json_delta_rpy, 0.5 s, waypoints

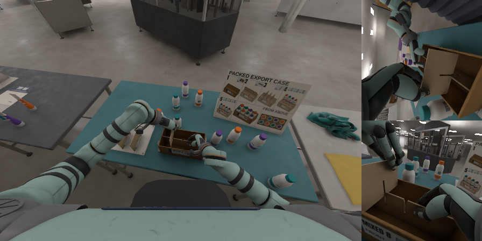R 354 -42 72, 19 57 -80, 97 -22 8, 0, tips 13 34 105, 20 45 106, 6 44 105. L 403 41 145, 45 -17 -87, 33 94 -1, 0, tips 13 -34 104, 20 -46 106, 4 -43 105. Base. Head 0 53. Camera 70 0 650, 59 0 -80, 0 -100 0

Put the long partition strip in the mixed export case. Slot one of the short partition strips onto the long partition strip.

{"right": {"position": {"x": -0.3, "y": 0.2, "z": -0.4}, "thumb": {"thumb_x": 0.4, "thumb_y": 11.9, "thumb_z": -4.1}, "index": {"index_x": -1.6, "index_y": -6.6, "index_z": -2.4}, "middle": {"middle_x": -0.6, "middle_y": -5.0, "middle_z": -2.3}}, "left": {"position": {"x": -0.6, "y": -0.9, "z": -22.8}, "rotation": {"roll": 0.0, "pitch": 0.1, "yaw": -3.0}, "thumb": {"thumb_x": 0.2, "thumb_y": -12.0, "thumb_z": -4.8}, "index": {"index_x": -0.9, "index_y": 4.4, "index_z": -1.5}, "middle": {"middle_x": -0.2, "middle_y": 6.5, "middle_z": -3.4}}, "base": {"forward": 0.0, "left": 0.1, "turn_left": 0.0}}
